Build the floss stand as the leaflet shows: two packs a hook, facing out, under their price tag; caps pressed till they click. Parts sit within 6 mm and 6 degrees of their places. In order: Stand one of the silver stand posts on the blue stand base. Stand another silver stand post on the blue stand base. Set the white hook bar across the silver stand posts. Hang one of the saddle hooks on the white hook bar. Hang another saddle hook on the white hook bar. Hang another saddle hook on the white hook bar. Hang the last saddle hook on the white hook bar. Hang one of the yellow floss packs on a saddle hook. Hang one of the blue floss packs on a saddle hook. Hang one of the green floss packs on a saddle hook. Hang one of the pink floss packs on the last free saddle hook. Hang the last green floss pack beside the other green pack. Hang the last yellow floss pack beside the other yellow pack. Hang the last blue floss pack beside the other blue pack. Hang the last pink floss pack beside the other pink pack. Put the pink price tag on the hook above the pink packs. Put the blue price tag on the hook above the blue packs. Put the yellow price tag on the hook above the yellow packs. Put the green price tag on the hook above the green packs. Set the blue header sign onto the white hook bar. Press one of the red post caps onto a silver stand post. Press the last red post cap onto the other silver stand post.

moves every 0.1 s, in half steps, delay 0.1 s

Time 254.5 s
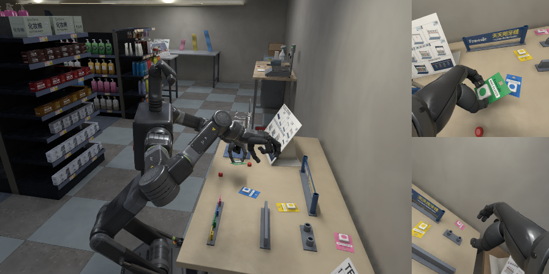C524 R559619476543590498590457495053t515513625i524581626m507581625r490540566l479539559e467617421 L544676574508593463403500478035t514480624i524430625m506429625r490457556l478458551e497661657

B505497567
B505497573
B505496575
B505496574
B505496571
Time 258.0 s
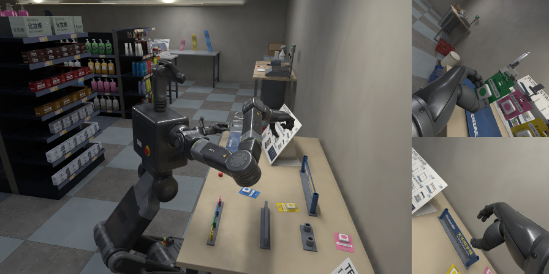C524 R588619536539590518583457536053t515513625i524581626m507581625r490540566l479539559e532617447 L541687715598501479479501402035t514480624i524430625m506430625r490457556l478458551e421682661

L518504535
hold
L502496501
L500496500500498500500
hold
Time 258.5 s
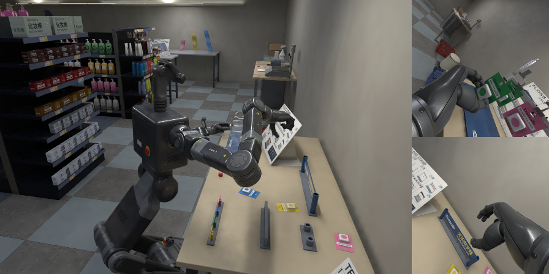C524 R588619536539590518583457536053t515513625i524581626m507581625r490540566l479539559e532617447 L544688722598497482482501402035t514480624i524430625m506430625r490457556l478458551e431680661

hold
L511486499
L519474495500498497500
L525466495498498496500
L522472495498500496500
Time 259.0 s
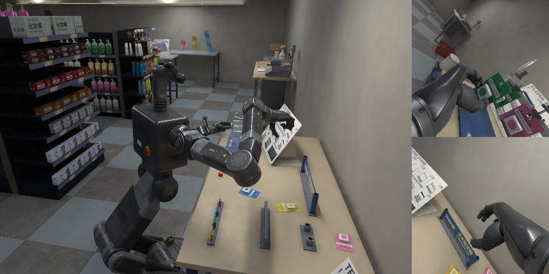C524 R588619536539590518583457536053t515513625i524581626m507581625r490540566l479539559e532617447 L547685721598496483483501401035t514480624i524430625m506430625r490457556l478458551e432680661

L523480498
L521492496
L521498496
L519502495
L519504495
